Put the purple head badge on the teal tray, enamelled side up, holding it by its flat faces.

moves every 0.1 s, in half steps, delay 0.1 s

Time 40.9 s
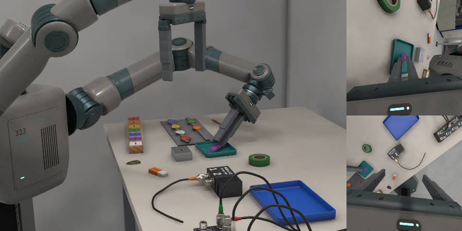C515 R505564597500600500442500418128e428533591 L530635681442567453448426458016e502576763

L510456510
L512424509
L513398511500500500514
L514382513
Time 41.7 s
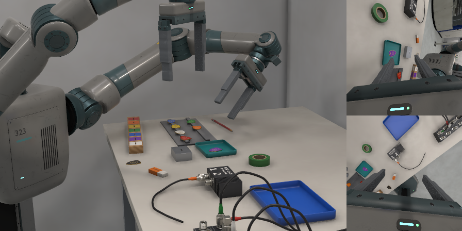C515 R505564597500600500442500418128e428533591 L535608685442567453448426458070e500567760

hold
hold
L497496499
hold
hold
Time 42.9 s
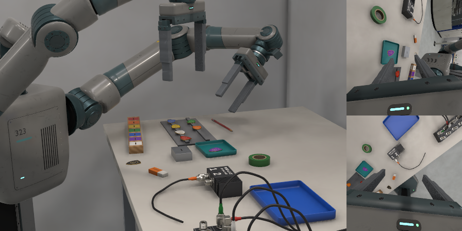C515 R505564597500600500442500418128e428533591 L536605686442567454448426458070e500565758

done
